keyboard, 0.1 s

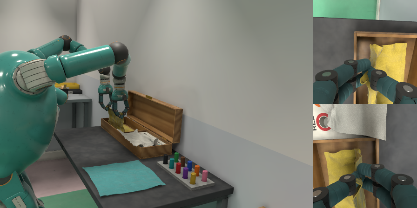R -171 375 1504, 7 100 5, -87 8 -48, 0, tips 0 -9 144, 12 -2 145, -12 0 146. L -279 376 1683, 8 100 4, 88 -8 48, 0, tips 0 5 146, 12 0 146, -12 -2 147. Base. Camera 508, 1 19 98, 100 -6 0

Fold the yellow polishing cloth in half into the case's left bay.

R> a4 f4 s2 L> a3 f4 s2
